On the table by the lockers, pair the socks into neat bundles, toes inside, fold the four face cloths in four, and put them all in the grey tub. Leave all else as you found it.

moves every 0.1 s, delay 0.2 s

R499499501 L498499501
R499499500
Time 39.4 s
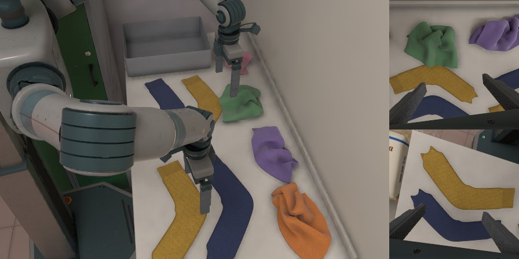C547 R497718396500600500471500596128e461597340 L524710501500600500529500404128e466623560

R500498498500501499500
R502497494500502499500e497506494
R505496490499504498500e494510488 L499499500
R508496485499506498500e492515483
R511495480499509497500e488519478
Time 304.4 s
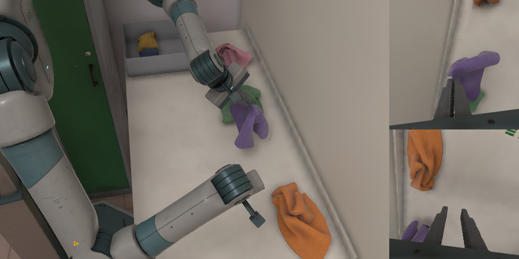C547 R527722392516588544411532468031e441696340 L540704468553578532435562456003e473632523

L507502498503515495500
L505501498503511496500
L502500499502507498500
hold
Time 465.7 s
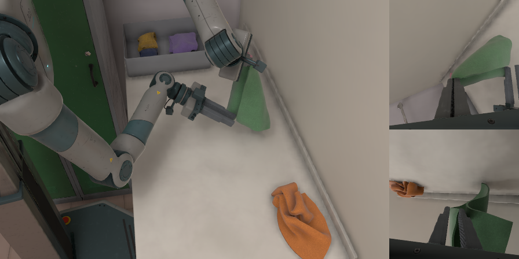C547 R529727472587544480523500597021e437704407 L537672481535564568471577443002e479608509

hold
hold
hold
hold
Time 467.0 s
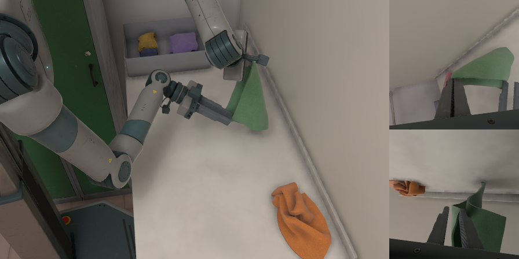C547 R526724472588544480522500597024e436705407 L538672481535564569496574433002e480602507

R490491500 L499500500493486485500e500487493
R490491500 L500500500493486485500
R489492500 L499500500492486485500
R489492500 L500500500492486485500
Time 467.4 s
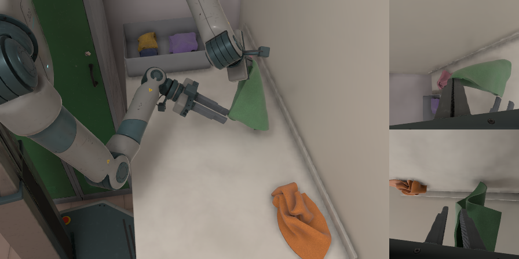C547 R522722472588544480522500597028e434705407 L538673481535564569519567428002e479598505

R490491500500500500503 L500500501493486485500
R490491500 L500500501493486484500
R491491500 L499501500493486484500
R491491500 L499501500493486484500e500506501
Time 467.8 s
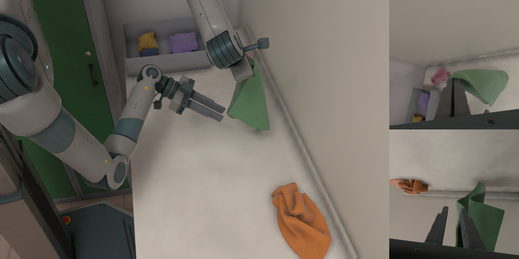C547 R520719472588544480522500598029e433706407 L538673481534565568538557427002e480599506

R491491500 L499500500493486485500e500499498
R491491500 L499500500493486485500e500493496
R491491500 L499500500493486485500
R491491500 L500500500493486485500
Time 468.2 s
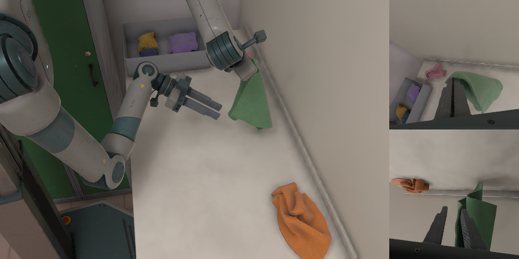C547 R517717472587544480522500598031e431706407 L538674481535564568559542431002e480601507

R491492500 L500501500493486485500
R491491501 L500501501493486485500
R492491501 L500501501493487485500
R492491501 L499500500494487486500
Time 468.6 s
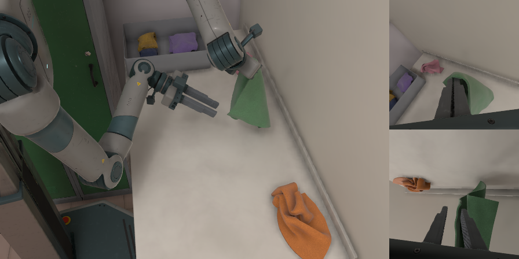C547 R514714472587544480522500597031e430706408 L539674481534564568577523440002e480601506

R493492500 L499500500494489487500
R494494500 L499500500495491489500e501505500
R495495500 L499500500497493492500
hold
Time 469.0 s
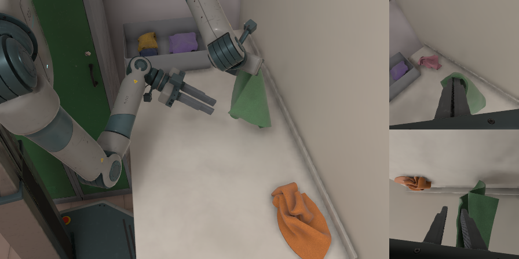C547 R512712473587544480522500597031e429706408 L539675481534564568586508449002e480603507

L499499500499498498500
hold
hold
hold
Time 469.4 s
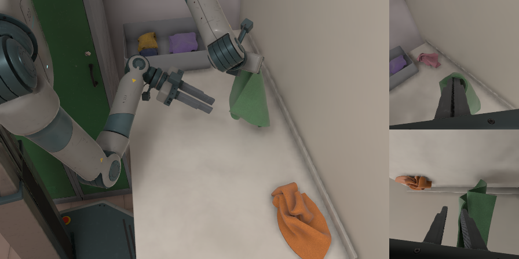C547 R511711473588544480522500597031e429706409 L539675481535564568589501455002e480604507

hold
hold
hold
hold
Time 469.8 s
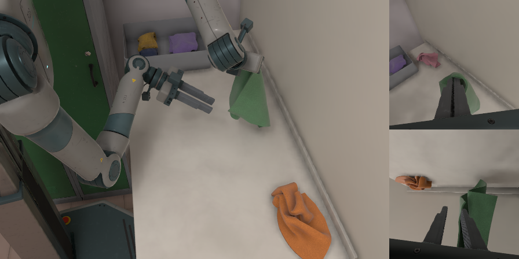C547 R511711473588544480522500597031e429706409 L539675482535564568589500455002e480604507

hold
hold
hold
hold
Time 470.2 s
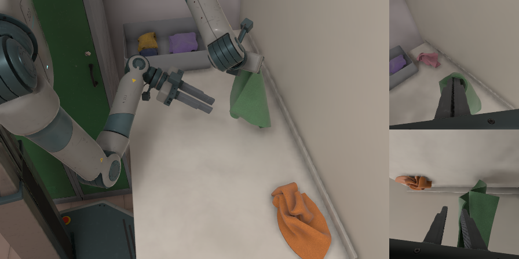C547 R511711473587544480522500597031e429706409 L539675481535564568589500455002e480604507

hold
hold
hold
hold
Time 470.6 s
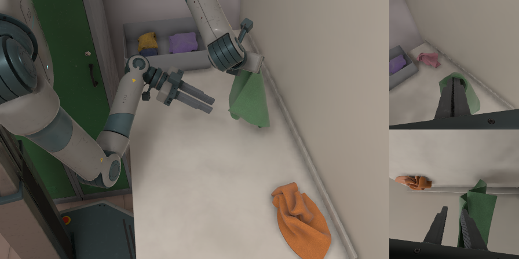C547 R511711473588544480522500597031e429706409 L539675481535564568589500455002e480604507

hold
hold
hold
hold
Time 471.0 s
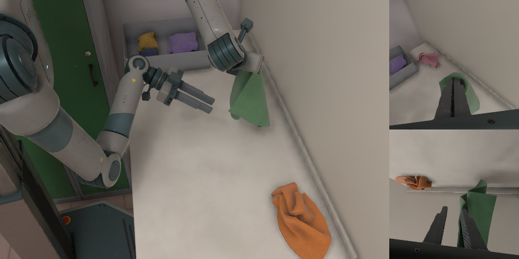C547 R511711473588544480522500597031e429706409 L539675481535564568589500455002e480604507

hold
hold
hold
hold
hold
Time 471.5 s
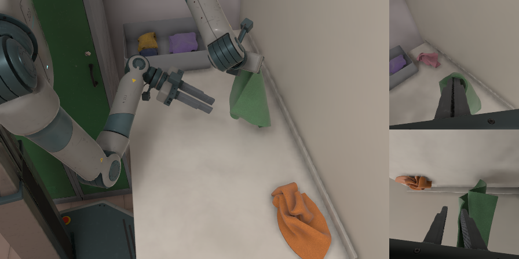C547 R511711473588544480522500597031e429706409 L539675481535564568589500455002e480604507

hold
hold
hold
hold
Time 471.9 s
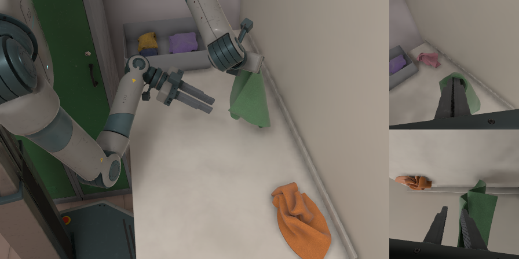C547 R511711473588544480522500597031e429706409 L539675481535564568589500455002e480604507

hold
hold
hold
hold
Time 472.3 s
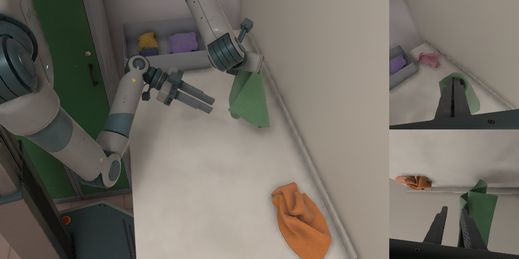C547 R511711473588544480522500597031e429706409 L539675481535564568589500455002e480604507

hold
hold
hold
hold
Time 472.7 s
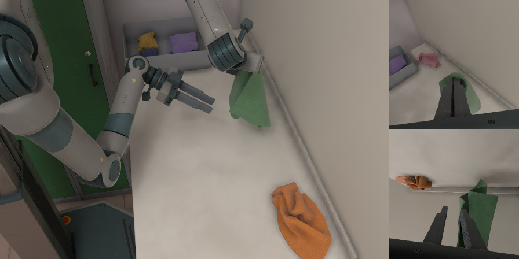C547 R511711473588544480522500597031e429706409 L539675481535564568589500455002e480604507

hold
hold
hold
hold
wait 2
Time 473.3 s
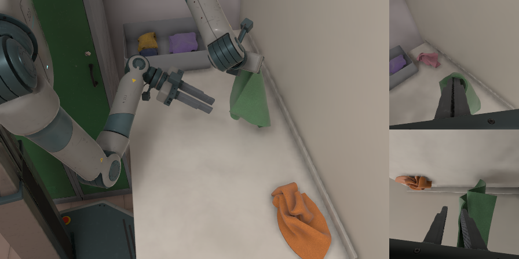C547 R511711473588544480522500597031e429706409 L539675481535564568589500455002e480604507

hold
hold
hold
hold
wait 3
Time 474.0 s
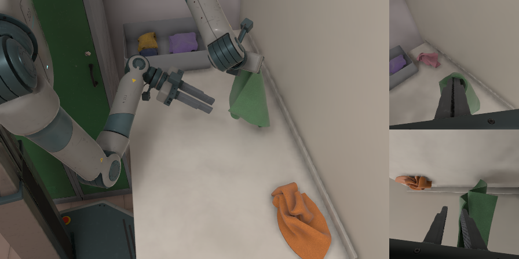C547 R511711473588544480522500597031e429706409 L539675481535564568589500455002e480604507

L499499499499498497500
L500499499499496493500
L501499499498494489500
L502499499497492485500
L502499499497491483500
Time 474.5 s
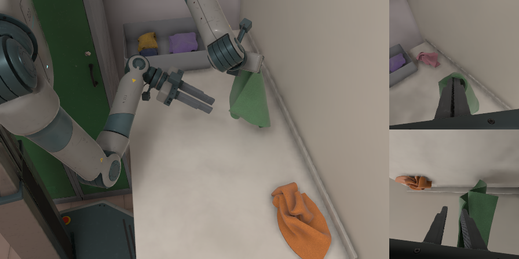C547 R511711473588544480522500597031e429706409 L539675481535564569590496457002e480604507

L502499499497491482500
L502499499497491483500e500505496
L502499499497492485500
L501498499498493488500
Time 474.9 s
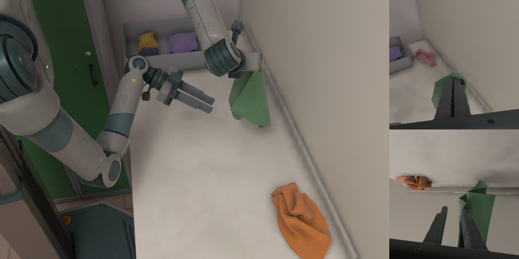C547 R511711473587544480522500597031e429706409 L540675481540559570592478466002e480607507

L500499499498495491500
hold
hold
hold
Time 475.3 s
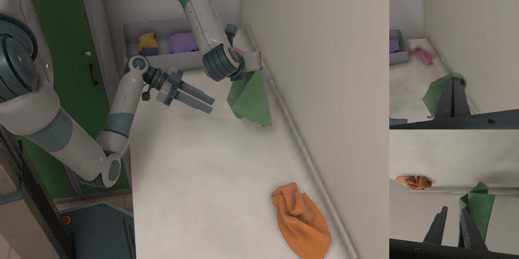C547 R511711473587544480522500597031e429706409 L541675481542556571590465474002e480608505

hold
hold
hold
hold
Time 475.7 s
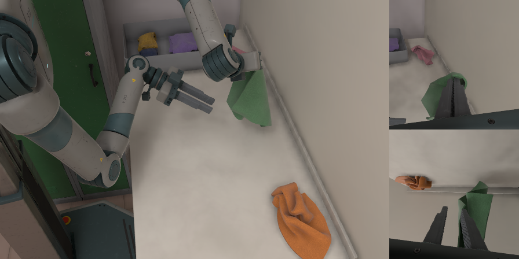C547 R511711473587544480522500597031e429706409 L541675481542556571590464475002e480608505

hold
hold
hold
L499498500
hold
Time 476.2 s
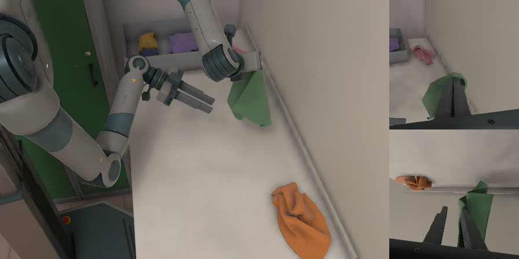C547 R511711473588544480522500597031e429706409 L541675481542556571590464475002e480608505

hold
L499499500
hold
hold
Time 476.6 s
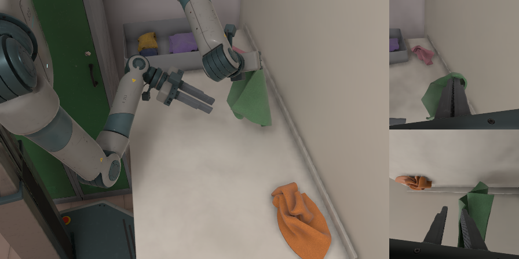C547 R511711473588544480522500597031e429706409 L541675481542556571590464475002e480608505

hold
R503499503500499500500
R508500506500497500500e512499500
R516501509500495500500
R521503511500494500503
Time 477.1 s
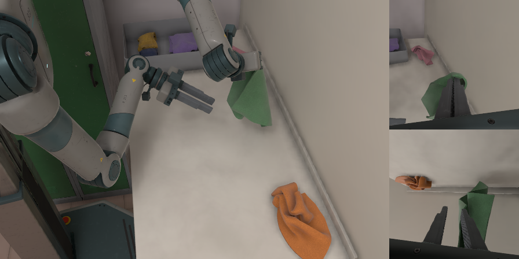C547 R511711473588544480522500598031e429706409 L541675481542556571590464475002e480608505

R524504511500494500500
R525505510500495500500
R525507507
R525508504
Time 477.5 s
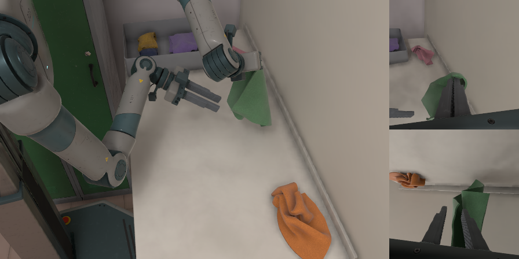C547 R518712476589544485517500599034e434705408 L541675481542556571590464475002e480608506

R523509501
R520509499
R516508497e513497496
R512506497
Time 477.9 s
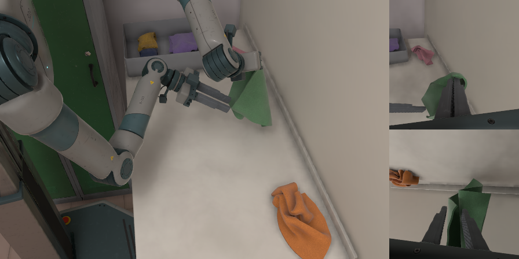C547 R527715478589544487514500599034e439704408 L541675481542556571590464475002e480608506

R507503497
hold
R500500499
hold
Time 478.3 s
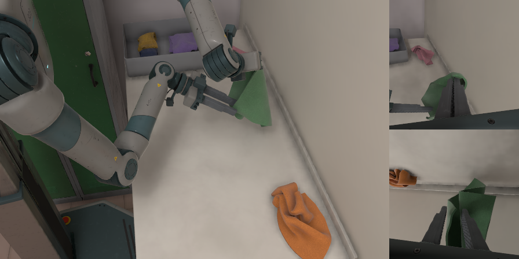C547 R531717477589544487514500599034e441703407 L541675481542556571590464475002e480608506

hold
R499500500500500500490
R500500499500500500479
R501500498
R501500498500500499494
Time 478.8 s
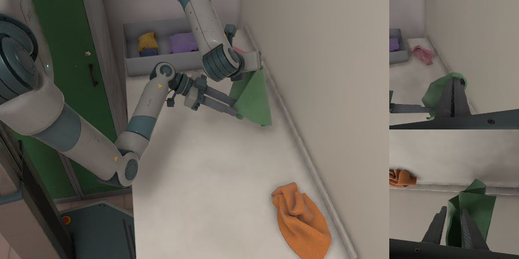C547 R532717477589544488514500599032e441703407 L541675481542556571590464475002e480608506

R500499499500500499494
hold
hold
hold
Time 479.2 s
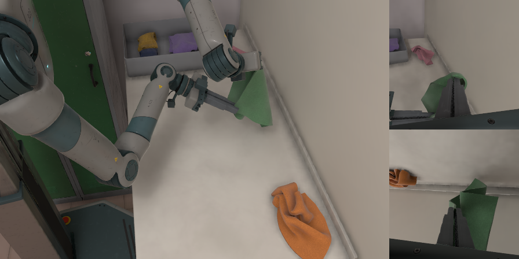C547 R532718476589544488514500599005e442703406 L541675481542556571590464475002e480608506

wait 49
R499499498499497500500 L498499500501503501500
R500499497497494500500 L498498501503506503500
R501499494495490500500 L497498502505511506500
R501499492494487500500 L497498501506514509500
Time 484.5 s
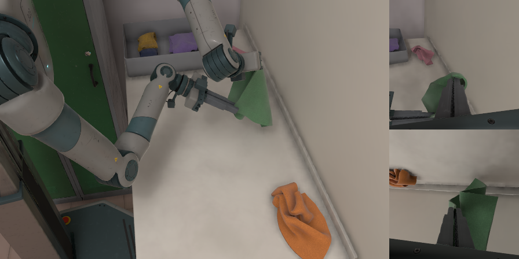C547 R532718476589544488513500599005e442703406 L541675481543556571590465474002e480608506

R501499490492486500500 L496498501507516510500
R501498490492485499500 L496498501508517511500
R501498490492485499500e509499477 L496499502509518511500e499486510
R501498490492484499500e517496462 L496499502509518511500e498484510
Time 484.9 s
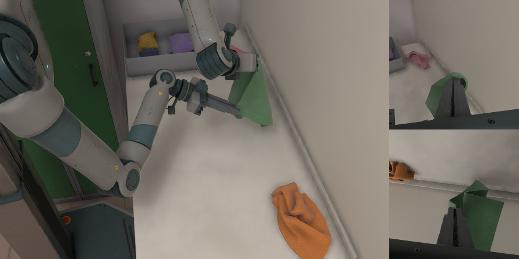C547 R533718474590544497500507600005e444704397 L541675481548555568588474459002e479606509

R501498490492485499500e519494462 L495498502509518511500
R502498489491485498500 L494499502508518511500
R501498489491486498500 L495498502509517511500
R501498489491486498500 L494499502509517511500
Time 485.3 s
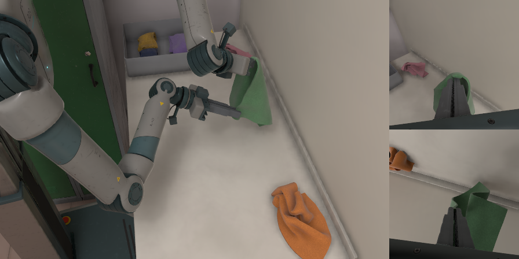C547 R533717470590543510481517597005e449703382 L540674482556555562578492438002e479599513

R501497490491486498500 L494498501509517511500
R501497489491487498500 L494499501509518511500
R501497489491488498500 L494499501509518510500e497484508
R500497489490488498500 L494499502509517510500
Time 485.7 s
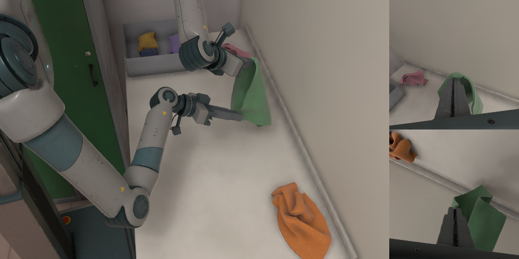C547 R534717466588543519467528590005e453700371 L538674482561555557564508423002e478595516

R500497489490489497500 L493499501509517510500
R500497489490489497500 L493499501509517511500
R501497489490490497500 L493499502509517510500
R501496488489491497500 L493499502509517510500
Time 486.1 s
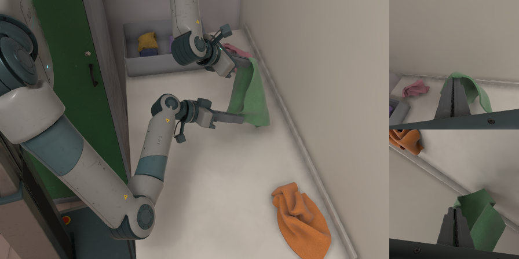C547 R534716463586543525457537582005e456697364 L537674482565557551548521415002e477591518

R500496488489491496500e516485480 L494498501509518510500
R500496489489491496500 L493499501510518510500
R500495489489492496500 L493499501511518509500e495482506
R500495488489492496500 L493499501512518509500e496484502
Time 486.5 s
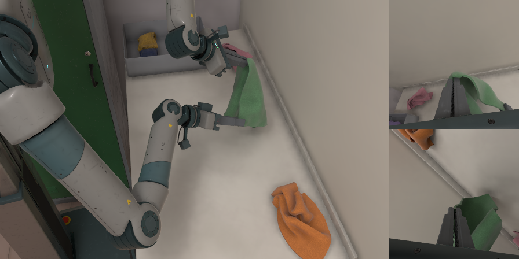C547 R535716459585544529450548572005e460693356 L535674483568559544527535410002e476586521

R500493488489492495500 L493499501512519509500e496484501
R500492488489492495500 L492499501513519508500e496485501
R499492488489492495500 L492500501513519508500e496489505
R499491488489491495500 L491500500513519507500e496498512
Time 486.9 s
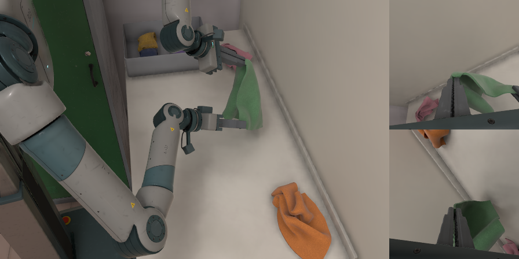C547 R535714455584544532446559560005e464688350 L534674483570560537504549413002e474580523

R499490488489491494500 L491500501513519507500e496501513
R499489488490491494500 L491500500513519506500e496503515
R499488488490492494500 L491499500514519505500e496503516
R498487487490492494500 L489499500514518505500e496500513
